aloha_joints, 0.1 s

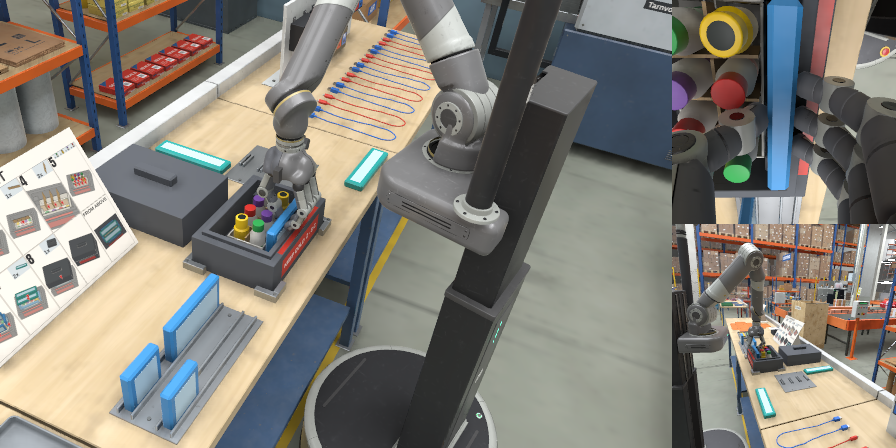R joints 14 38 57 136 -67 44 -117, 334 221 123, -5 -1 -100, -97 -22 5, 16, tips 0 -23 176, 30 16 178, 0 16 178, -30 17 178. Torso joints 905. Base. Camera -308 1117 965, 39 -69 -61, -81 -57 12
[0.238, 0.665, 0.998, 2.376, -1.161, 0.766, -2.039, 0.11, 0.000, -0.023, 0.176, 0.030, 0.016, 0.178, 0.000, 0.016, 0.178, -0.030, 0.017, 0.178, 0.905, 0.000, 0.000, 0.000]

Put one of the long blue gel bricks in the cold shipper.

[0.237, 0.665, 0.997, 2.376, -1.162, 0.764, -2.038, 0.01, 0.000, -0.019, 0.175, 0.030, 0.013, 0.177, 0.000, 0.014, 0.177, -0.030, 0.014, 0.177, 0.905, 0.000, 0.000, 0.000]
